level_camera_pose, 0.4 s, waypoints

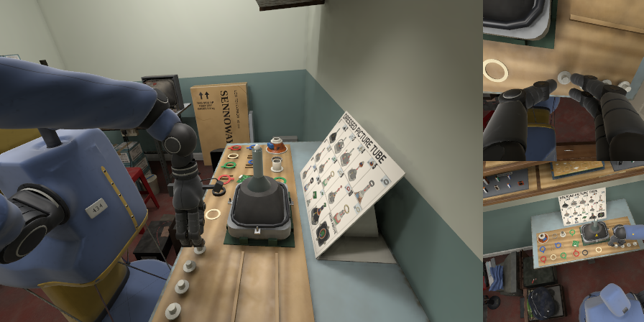R -157 451 440, -1 99 -11, -6 -11 -99, 23, tips 0 -23 176, 15 22 178, -15 22 178. Base. Camera 522, -4 48 88, 100 8 0
R461613360499599489494489401023t500500500i500500500m500500500 B500500500

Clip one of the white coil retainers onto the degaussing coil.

R460620359499599489494489401023
